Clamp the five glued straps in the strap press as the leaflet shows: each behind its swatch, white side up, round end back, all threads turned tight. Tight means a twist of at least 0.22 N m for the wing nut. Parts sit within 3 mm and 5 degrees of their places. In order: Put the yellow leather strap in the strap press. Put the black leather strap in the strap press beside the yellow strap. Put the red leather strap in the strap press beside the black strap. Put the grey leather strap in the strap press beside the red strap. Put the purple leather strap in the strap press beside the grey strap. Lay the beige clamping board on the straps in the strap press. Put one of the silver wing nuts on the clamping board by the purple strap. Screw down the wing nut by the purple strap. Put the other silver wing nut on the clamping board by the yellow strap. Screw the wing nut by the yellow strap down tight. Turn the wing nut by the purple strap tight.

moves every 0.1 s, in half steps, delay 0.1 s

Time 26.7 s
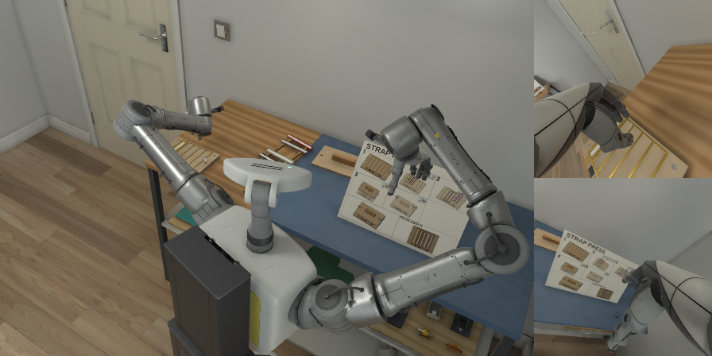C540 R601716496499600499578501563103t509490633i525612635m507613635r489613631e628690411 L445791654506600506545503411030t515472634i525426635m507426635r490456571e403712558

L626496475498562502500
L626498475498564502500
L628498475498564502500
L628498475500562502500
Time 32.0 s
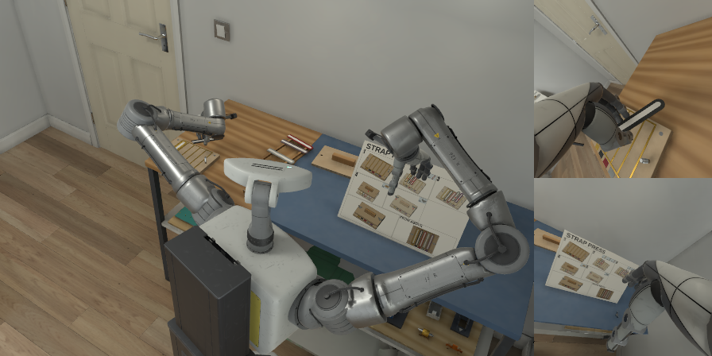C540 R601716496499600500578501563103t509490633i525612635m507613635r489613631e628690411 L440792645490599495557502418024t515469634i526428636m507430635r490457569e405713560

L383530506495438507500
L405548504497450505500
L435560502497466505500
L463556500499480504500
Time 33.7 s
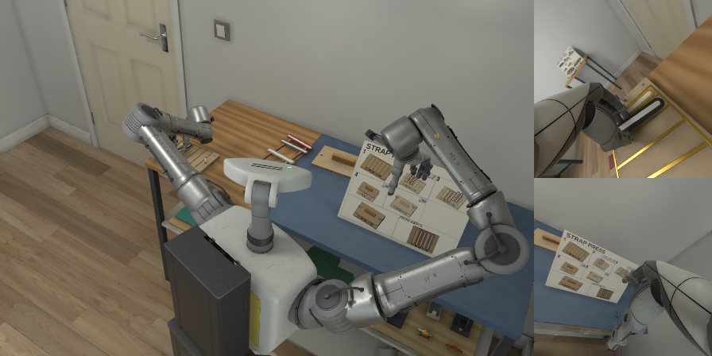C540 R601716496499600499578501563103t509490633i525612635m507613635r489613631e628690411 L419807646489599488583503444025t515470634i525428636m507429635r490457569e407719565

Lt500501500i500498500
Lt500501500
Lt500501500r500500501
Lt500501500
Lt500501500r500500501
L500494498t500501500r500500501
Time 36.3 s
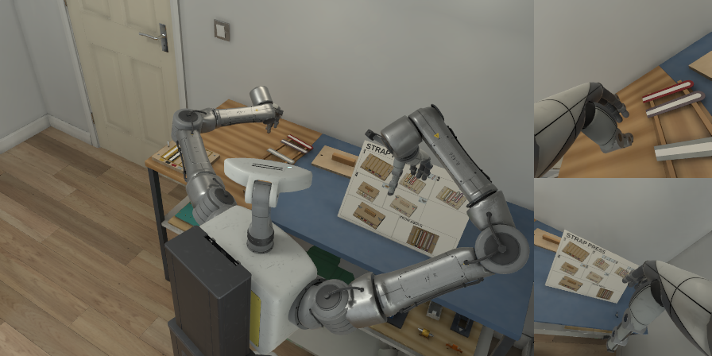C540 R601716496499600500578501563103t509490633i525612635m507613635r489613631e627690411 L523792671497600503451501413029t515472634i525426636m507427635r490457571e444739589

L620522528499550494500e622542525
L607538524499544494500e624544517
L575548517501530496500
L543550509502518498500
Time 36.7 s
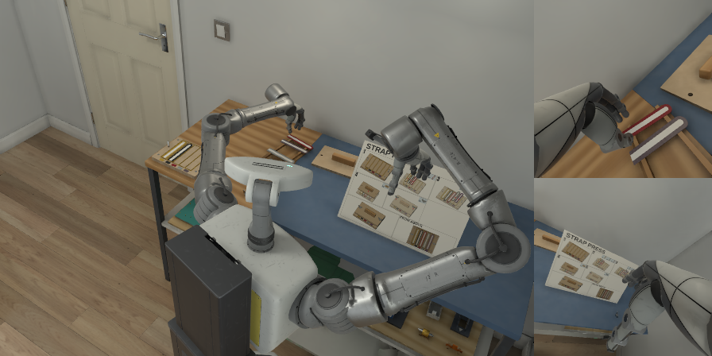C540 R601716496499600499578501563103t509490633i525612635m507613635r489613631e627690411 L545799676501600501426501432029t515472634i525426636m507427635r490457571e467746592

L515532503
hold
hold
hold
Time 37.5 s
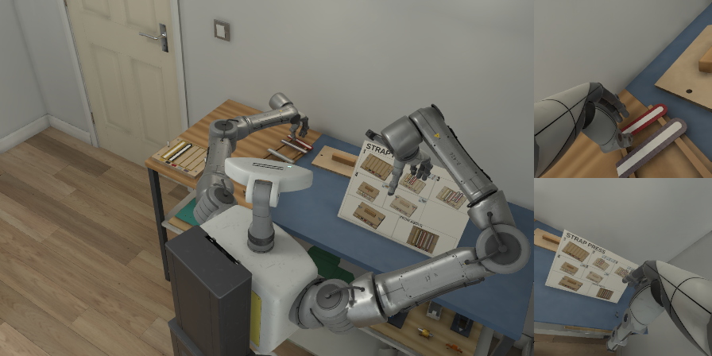C540 R601716496499600499578501563103t509490633i525612635m507613635r489613631e627690411 L547809676502600502430502429029t515472634i525426636m507427635r490457571e468751592

L497516497
hold
hold
Lt500499500i500502500m500502500
Lt501496500i500505500m500505500
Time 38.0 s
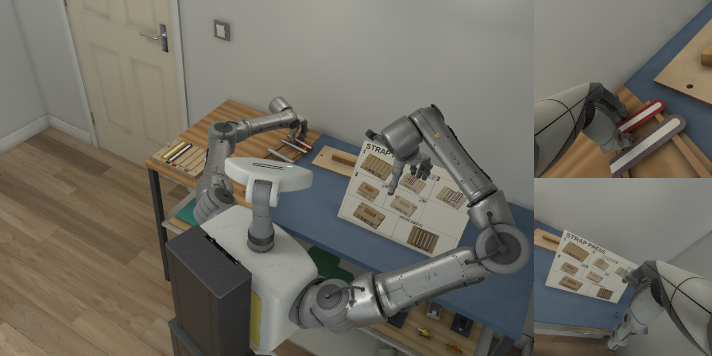C540 R601716496499600499578501563103t509490633i525612635m507613635r489613631e627690411 L546811676502600502430502429029t515472634i525426636m507427635r490457571e468752592

Li500505500m500505500
Lt501496500i500505500m500504500
Lt500499500i500501500m500501500
Lm500500499r500500499
L499496496r500500498
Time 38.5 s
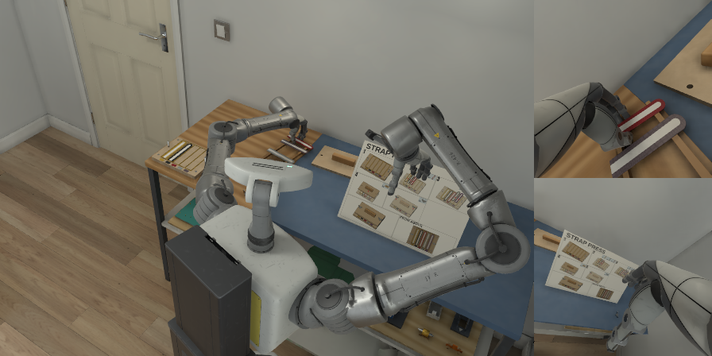C540 R601716496499600499578501563103t509490633i525612635m507613635r489613631e627690411 L546811676502600502430502429023t515470634i526430636m507431636r490457571e468752592

L499488496
L499480496t500497500i500502500m500502500
L501472496
L499472496t500497499i500502499r500500499
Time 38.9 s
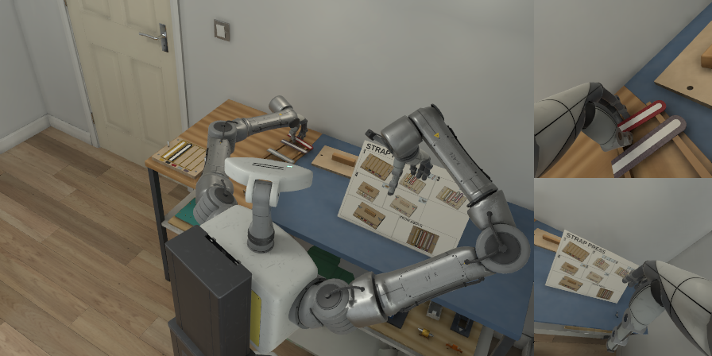C540 R601716496499600499578501563103t509490633i525612635m507613635r489613631e627690411 L546809676502600502430503429023t515470635i526430636m507430635r490457569e468751592

L499482496
hold
hold
hold
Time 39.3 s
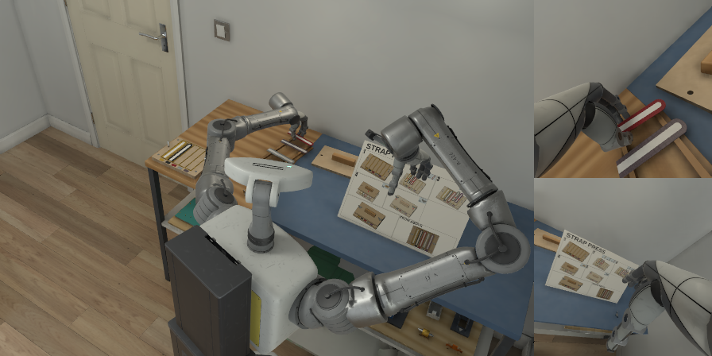C540 R601716496499600499578501563103t509490633i525612635m507613635r489613631e627690411 L546806676502600502430502429023t515470634i526431635m507431636r490457568e467750592

L491468494500496500500
L476442491500488500500
L443432481502476502500e440454496
L412442472503464503500
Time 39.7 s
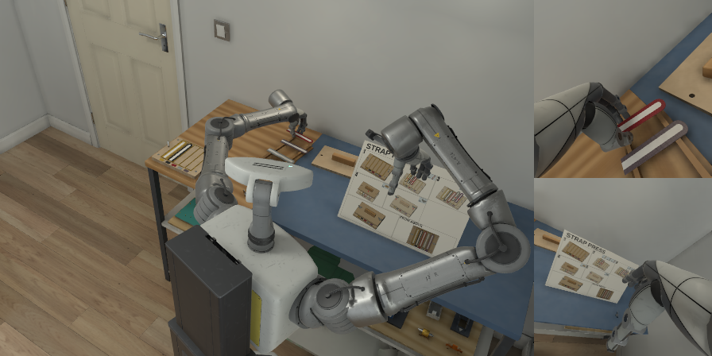C540 R601716496499600499578501563103t509490633i525612635m507613635r489613631e627690411 L543799675501600502434503425023t515470634i526431635m507431636r490457568e460744592

L391458466501454504500
L384474465501450504500
L380488464501450504500
L378494463499450506500
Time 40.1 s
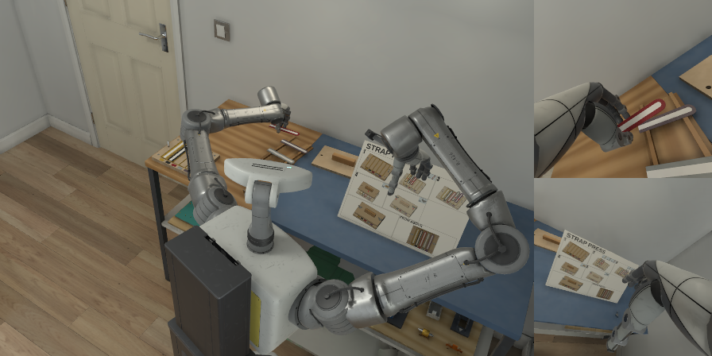C540 R601716496499600499578501563103t509490633i525612635m507613635r489613631e627690411 L520791669498600504462503407023t515470634i526431635m507431636r490457568e438736587

L378496463499448506500
L378496465499448506500
L376498465497448505500
L376500465497448505500
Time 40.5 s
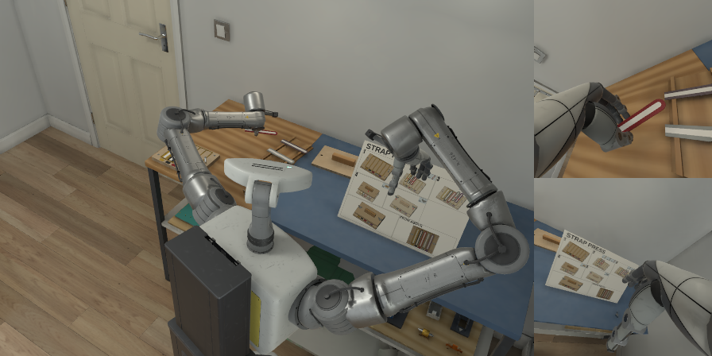C540 R601716496499600499578501563103t509490633i525612635m507613635r489613631e627690411 L494791662494600504498503400023t515470634i526431635m507431636r490457568e423730579

L376500463497448507500
L376498463497448507500
L378498465495448507500
L378498465495448507500
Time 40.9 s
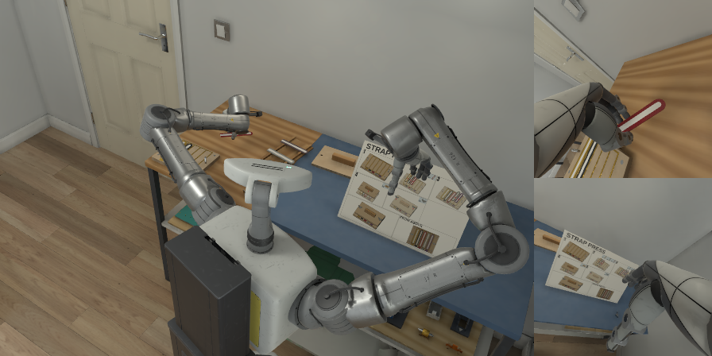C540 R601716496499600499578501563103t509490633i525612635m507613635r489613631e627690411 L469791654491600500535503406023t515470634i526431635m507431636r490457568e414723572

L376502465495446507500
L376506465497446505500
L378518465495448505500
L382530466495452505500
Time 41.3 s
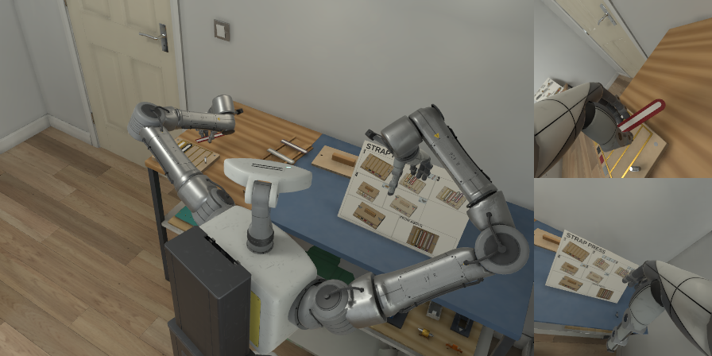C540 R601716496499600499578501563103t509490633i525612635m507613635r489613631e627690411 L443792647489599494567503426023t515470634i526431635m507431636r490457568e408718565

L406546473497462503500
L435558481497472503500
L467554489498484502500
L487542495
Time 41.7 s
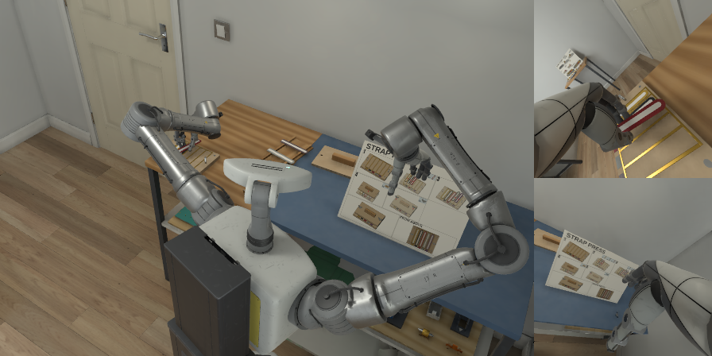C540 R601716496499600500578501563103t509490633i525612635m507613635r489613631e627690411 L426803642490599488584502445023t515470634i526431635m507431636r490457568e407718564

L497522497
hold
hold
hold
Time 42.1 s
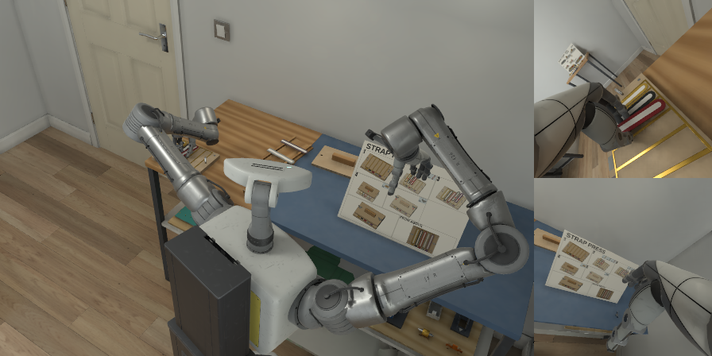C540 R601716496499600499578501563103t509490633i525612635m507613635r489613631e627690411 L425807642489599488584503446023t515470634i526431635m507431636r490457568e407719565

L501498496
L501500494500498500500t501498500i500501500
Lt500499500i500501500m500501500
Lt500501500i500499500m500499500
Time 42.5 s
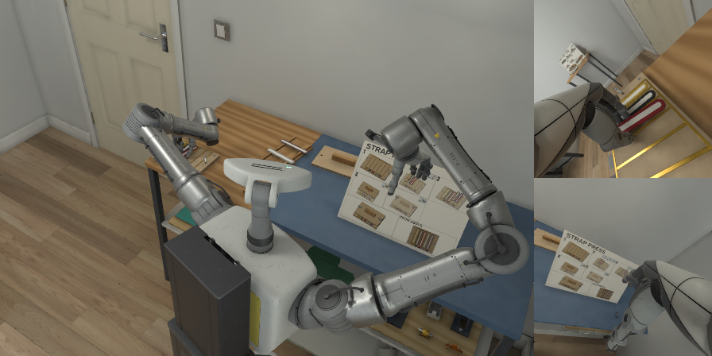C540 R601716496499600499578501563103t509490633i525612635m507613635r489613631e627690411 L425807642489599488585503447023t515470634i526431635m507431636r490457568e407719565

hold
Lt500501500i500499500m500499500
Lt500501500i500498500m500498500
Lt500502500i500498500m500498500
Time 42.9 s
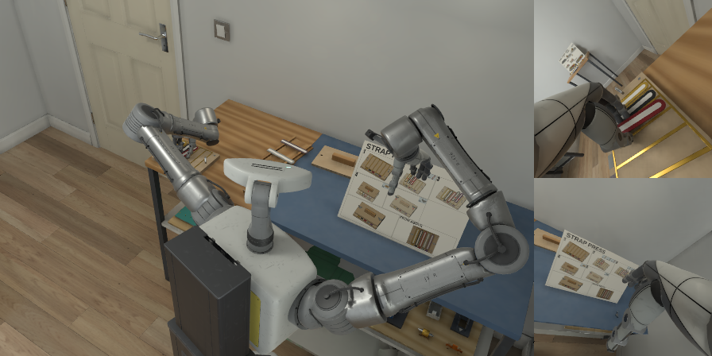C540 R601716496499600499578501563103t509490633i525612635m507613635r489613631e627690411 L425807642489599488585503447026t515471634i526429635m507429636r490457568e407719565

Lt500501500i500497500m500497500r500500501
Lr500500502
Lr500500502
Lr500500502
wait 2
L500476498
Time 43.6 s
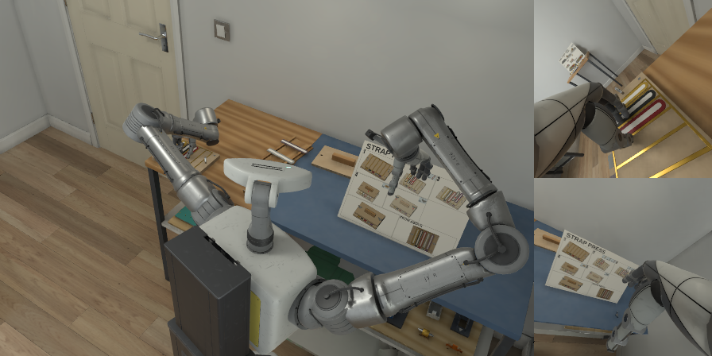C540 R601716496499600499578501563103t509490633i525612635m507613635r489613631e627690411 L425807642489599488585503447030t515473634i526426635m507426636r490457571e407719565

L503454497
L520438498502510500500
L545438501502522500500
L578448502503538497500
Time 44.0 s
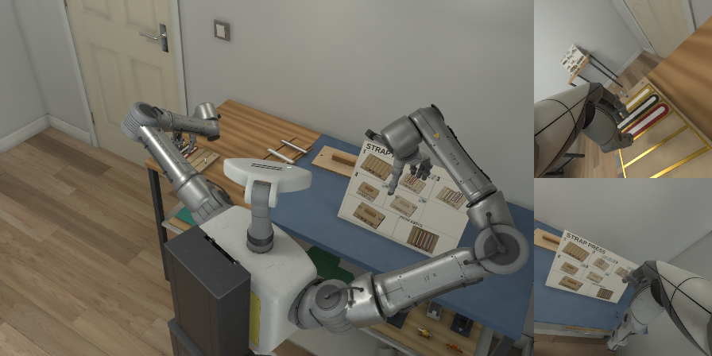C540 R601716496499600499578501563103t509490633i525612635m507613635r489613631e627690411 L428798642489599489582503443030t515473634i526426635m507426636r490457571e406716563

L607464504503554497500
L620476507503562495500
L624488506503562495500
L624494506503562493500
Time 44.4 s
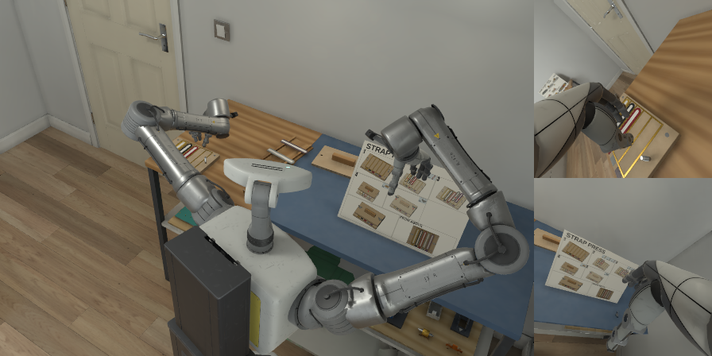C540 R601716496499600499578501563103t509490633i525612635m507613635r489613631e627690411 L450791644488599496554503416030t515473634i526426635m507426636r490457571e408717564

L624498504503564493500
L626498506500564492500
L626498506500564492500
L624498506500564492500e531524532
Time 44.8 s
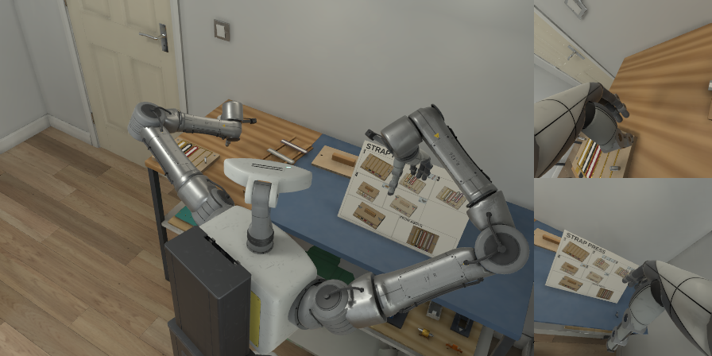C540 R601716496499600499578501563103t509490633i525612635m507613635r489613631e627690411 L476791646491600501512502401030t515473634i526426635m507426636r490457571e412722570

L622502507500564492500e538524535
L622504507500564492500e545528538
L622514507498562492500e551532540
L616524508498558492500e556540541
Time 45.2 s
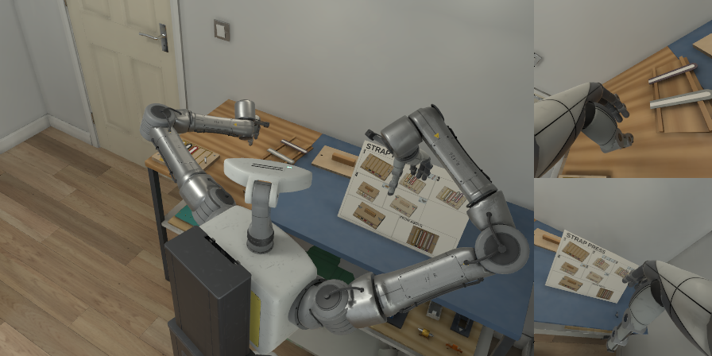C540 R601716496499600499578501563103t509490633i525612635m507613635r489613631e627690411 L502792648496600503466502406030t515473634i526426635m507426636r490457571e421728577

L604536507498554492500e557542539
L572548503499538494500
L541548501501522496500
L514532499
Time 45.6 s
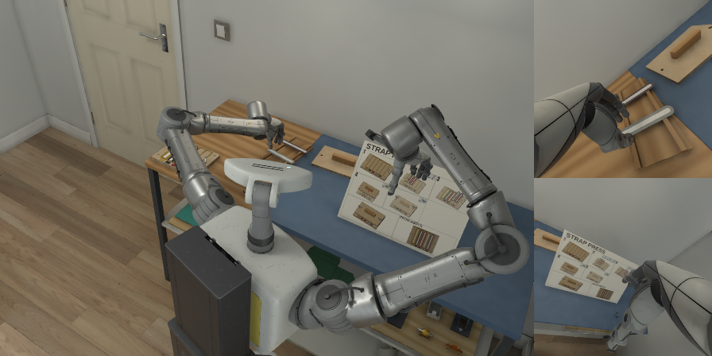C540 R601716496499600499578501563103t509490633i525612635m507613635r489613631e627690411 L521801649500600502438502422030t515473634i526426635m507426636r490457571e430735583

L503512497
hold
L500498498
L500502498500500500500
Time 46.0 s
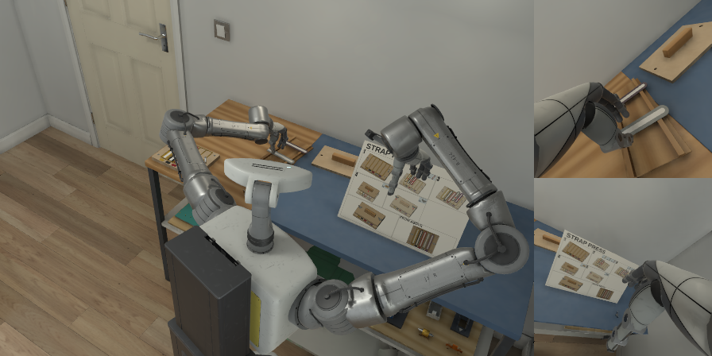C540 R601716496499600500578501563103t509490633i525612635m507613635r489613631e627690411 L523804649501600502436503423030t515473634i526426635m507426636r490457571e430736584

L502514500500502500500
L504528501500504500500
L504532501
L503528497500502500500
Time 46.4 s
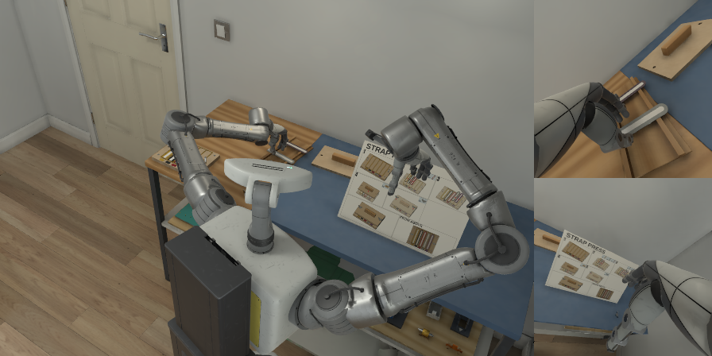C540 R601716496499600499578501563103t509490633i525612635m507613635r489613631e627690411 L523808650501600502435502424030t515473634i526426635m507426636r490457571e431738584

L502514498
hold
hold
Lt500498500i500502500m500503500
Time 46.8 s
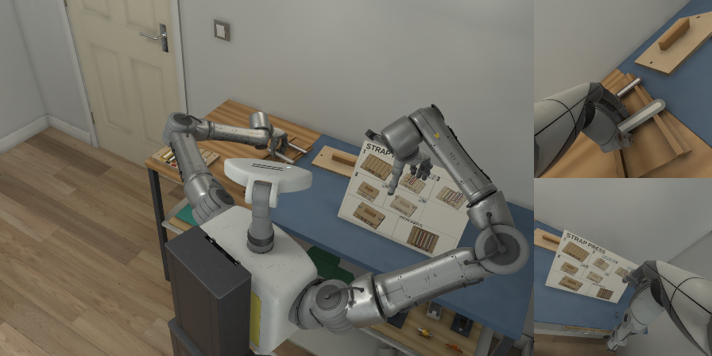C540 R601716496499600499578501563103t509490633i525612635m507613635r489613631e627690411 L523811650501600502434502425030t515473634i526426635m507426636r490457571e432739585

Lt501495500i500505500m500506500
hold
Lt501496500i500504500
L499496496t500499500i499500500m500501499r500500499
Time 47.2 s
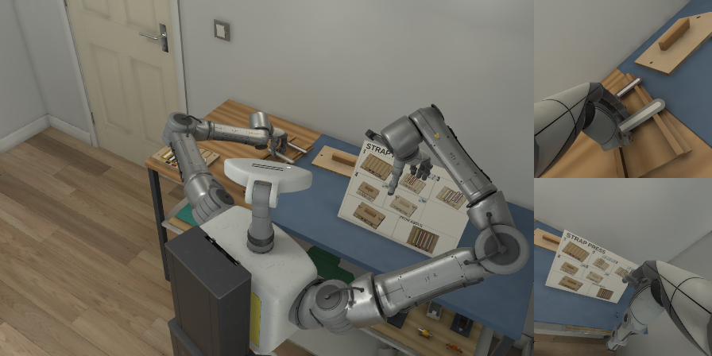C540 R601716496499600499578501563103t509490633i525612635m507613635r489613631e627690411 L523811650501600502434502425023t515470635i526430636m507430636r490457571e432739585

L499488496
L500480498t500499499r500500498
L500474498t500496499i500502499m500503499
L499474496
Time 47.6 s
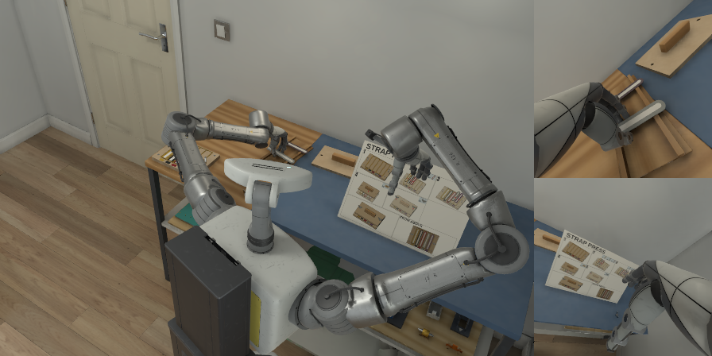C540 R601716496499600499578501563103t509490633i525612635m507613635r489613631e627690411 L523808650501600502434502425023t515470634i525430635m507431635r490457569e431738584

L499480496i500502500m500502500
hold
hold
Lr500500499
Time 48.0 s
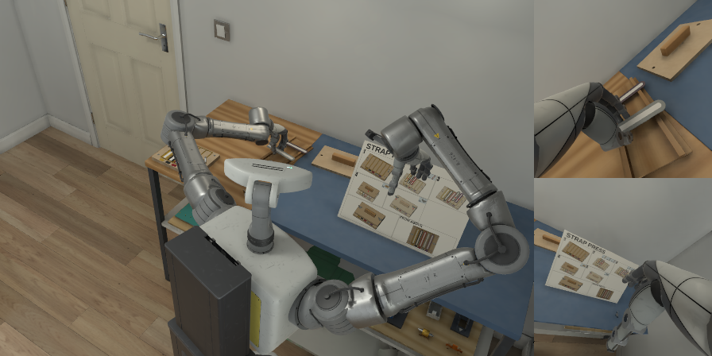C540 R601716496499600499578501563103t509490633i525612635m507613635r489613631e627690411 L523806650501600502434502425023t515470634i525430636m507431636r490457569e431737584

L500494498
L491470496500496500500
L476444495500488500500
L447434489502470502500
L417440485503454503500
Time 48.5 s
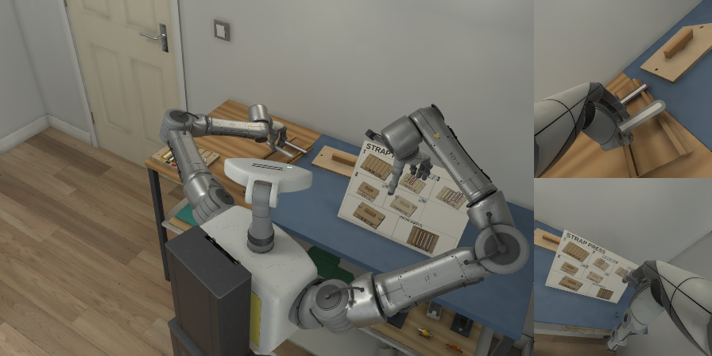C540 R601716496499600499578501563103t509490633i525612635m507613635r489613631e627690411 L520799650501600502439503421023t515470634i525430636m507431636r490457568e426733581

L394458484503442505500
L386474483501438506500
L386488483501438506500
L386494483499438506500
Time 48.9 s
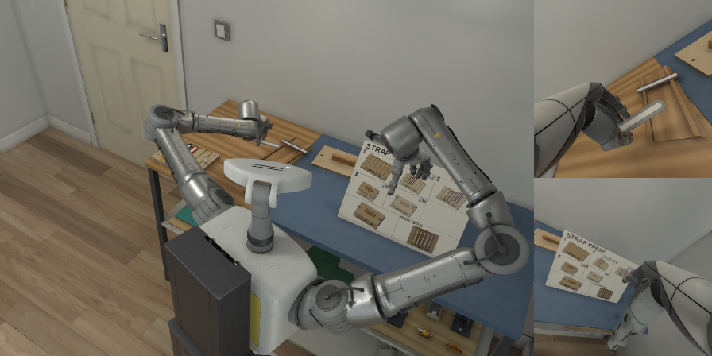C540 R601716496499600499578501563103t509490633i525612635m507613635r489613631e627690411 L498791646497600504476503403023t515470634i525431636m507431636r490457568e416725573

L386498483500438508500
L386498483498436509500
L384498484498436509500
L384498484497436507500
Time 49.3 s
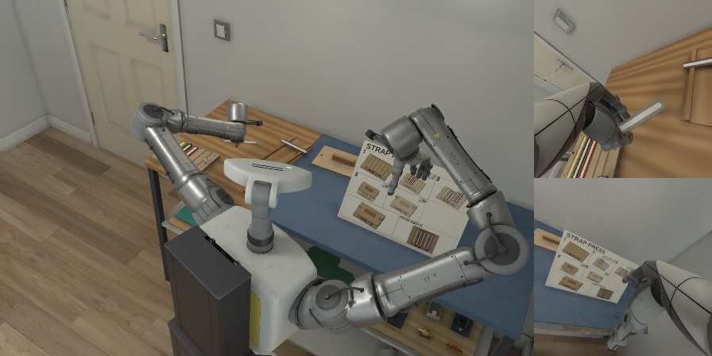C540 R601716496499600499578501563103t509490633i525612635m507613635r489613631e627690411 L474791643492600501522503402023t515470634i525431636m507431636r490457568e410720567

L384502484497436507500
L382508482495436507500
L382518484495438507500
L386530485495440507500
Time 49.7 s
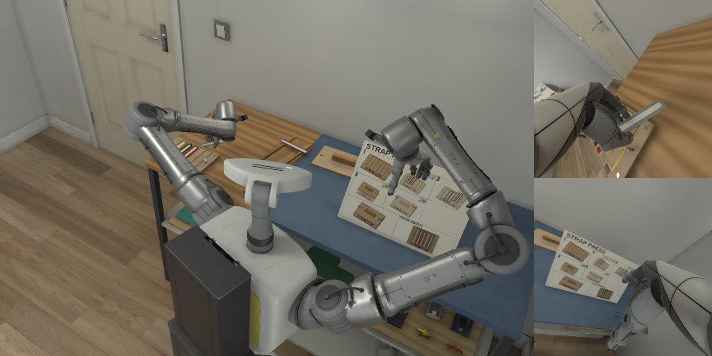C540 R601716496499600499578501563103t509490633i525612635m507613635r489613631e627690411 L449792640490599495562502422023t515470634i525431636m507431636r490457568e407716563

L409548487495450505500
L436560489497464505500
L466556495498482502500
L487542497498494502500
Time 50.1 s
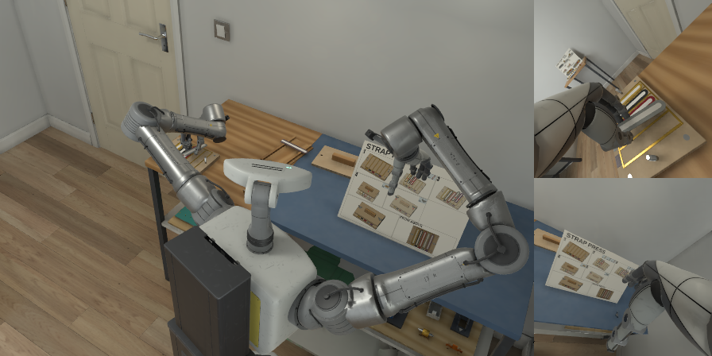C540 R601716496499600500578501563103t509490633i525612635m507613635r489613631e627691411 L433803638490599489584502445023t515470634i525430636m507431636r490457568e407718564

L499522496
hold
hold
hold
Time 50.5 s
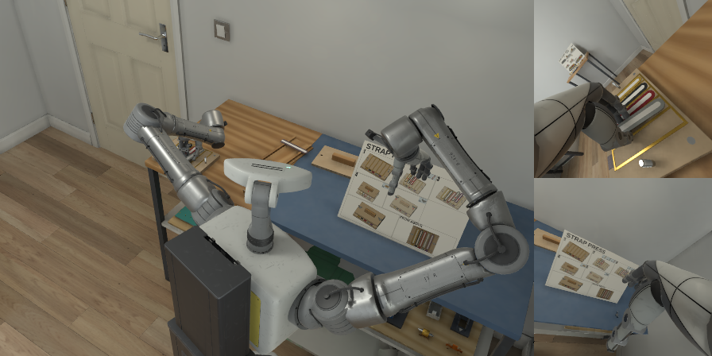C540 R601716496499600500578501563103t509490633i525612635m507613635r489613631e627691411 L432807638489599488584503446023t515470634i525431636m507431636r490457568e408720566

L498496498
Lt501498500
Lt500499500i500501500m500501500
Lt500501500i500499500m500499500
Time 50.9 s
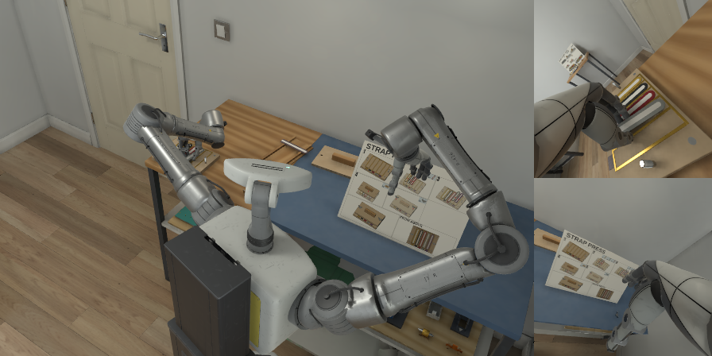C540 R601716496499600499578501563103t509490633i525612635m507613635r489613631e627690411 L432807638489599488584502446023t515470635i525431636m507431636r490457568e408720565

hold
Lt500501500i500498500m500499500
Lt500501500m500498500
Lt500503500i500497500m500497500
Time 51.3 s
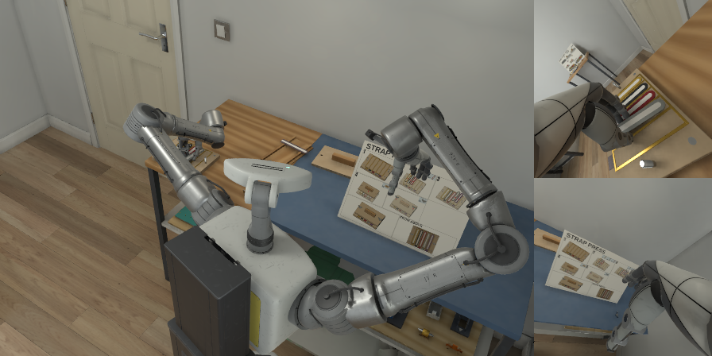C540 R601716496499600499578501563103t509490633i525612635m507613635r489613631e627690411 L432807638489599488584503446026t515471635i525429636m507429636r490457568e408720565

Lt500502500i500497500m500496500r500500501
Lt500501500r500500502
Lm500499500r500500503
Lt500499500
Lm500501499
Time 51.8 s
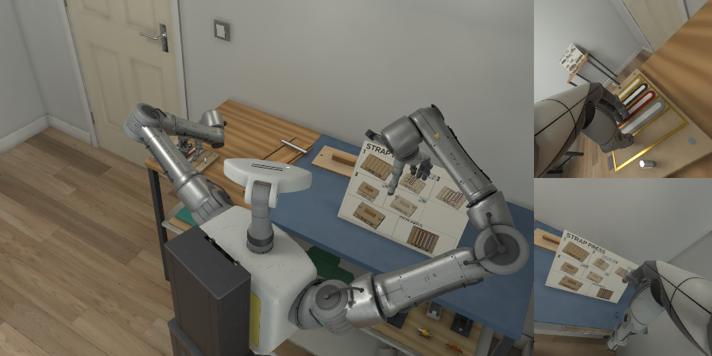C540 R601716496499600499578501563103t509490633i525612635m507613635r489613631e627690411 L432807638489599488584503446030t515472635i526426636m507426636r490457571e408720565

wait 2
L500476498
L503454497502500500500
L521440502502508500500
L542440507502520500500
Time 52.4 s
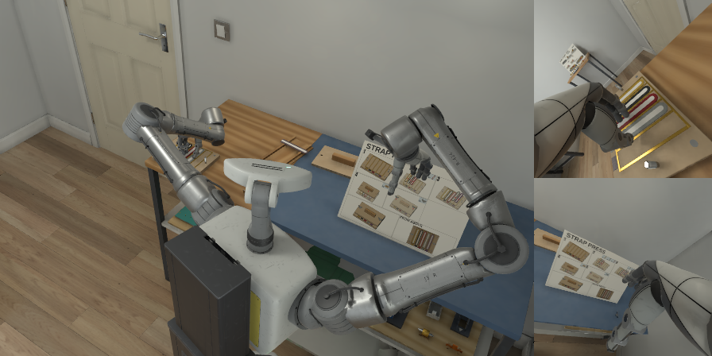C540 R601716496499600499578501563103t509490633i525612635m507613635r489613631e627690411 L432801638489599489584503446030t515472635i526426636m507426635r490457571e407717564

L575448517502534498500
L601462524502546498500
L616478528503552495500
L619488530503554495500
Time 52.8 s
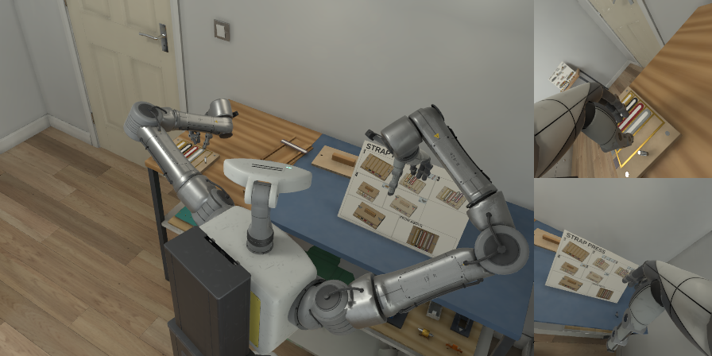C540 R601716496499600499578501563103t509490633i525612635m507613635r489613631e627690411 L450792643488599493566503425030t515472635i526426636m507426635r490457571e410720567

L621492530503556495500e534524536
L620496528503556495500
L622496527505556493500
L621500530503556493500
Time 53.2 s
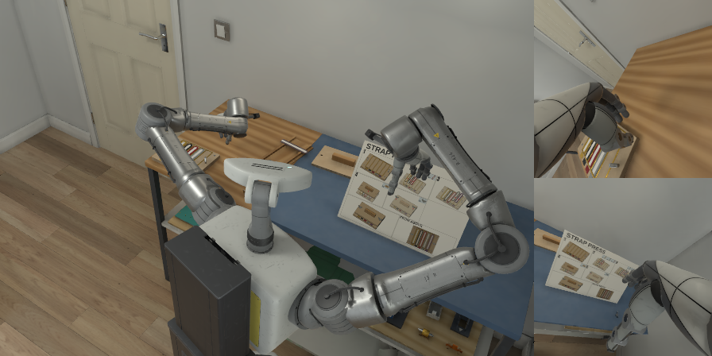C540 R601716496499600499578501563103t509490633i525612635m507613635r489613631e627690411 L475791649489599499532502405030t515472635i525426636m507426635r490457571e417725574

L621500530502556491500
L619498530502556491500
L621498530500556492500
L621500530501554494500
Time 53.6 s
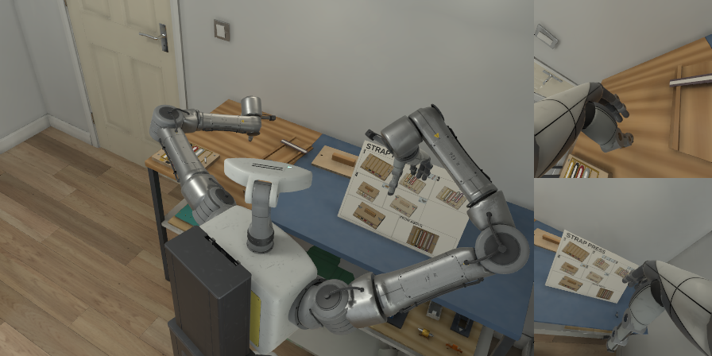C540 R601716496499600499578501563103t509490633i525612635m507613635r489613631e627690411 L500791656494600502492502400030t515472635i525426636m507426635r490457571e427732582

L621506532501554494500e573534536
L619512530500554492500e578530532
L611524530498552492500
L597536524499546494500
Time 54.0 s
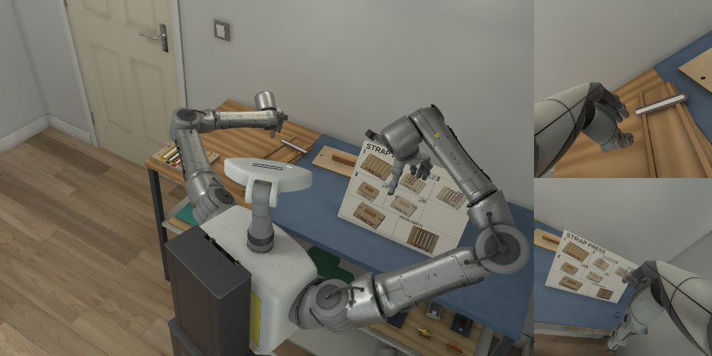C540 R601716496499600500578501563103t509490633i525612635m507613635r489613631e627690411 L526793663499600502454501411030t515472635i525426636m507426635r490457571e443738589

L567546516501532496500
L537548509502518498500
L513532503
L504512499502502498500
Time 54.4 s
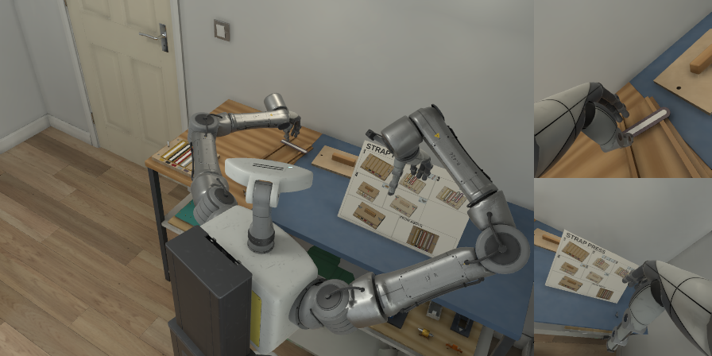C540 R601716496499600499578501563103t509490633i525612635m507613635r489613631e627690411 L539803667501600501436501423030t515472635i525426636m507426635r490457571e453745591

hold
hold
L500514498
L500530498
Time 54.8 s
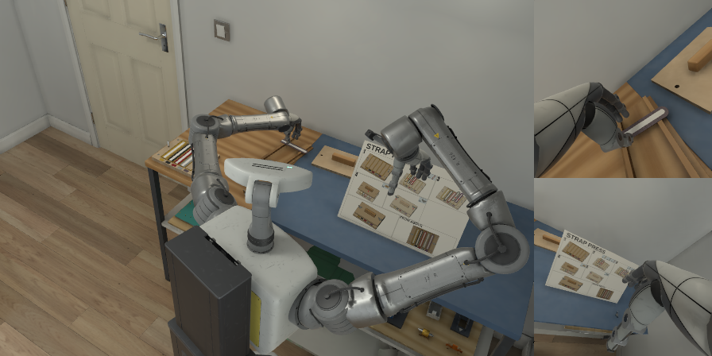C540 R601716496499600500578501563103t509490633i525612635m507613635r489613631e627690411 L539804667502600502436503423030t515472635i525426636m507426635r490457571e452745591

L499534496
L499526496
L500514498
hold
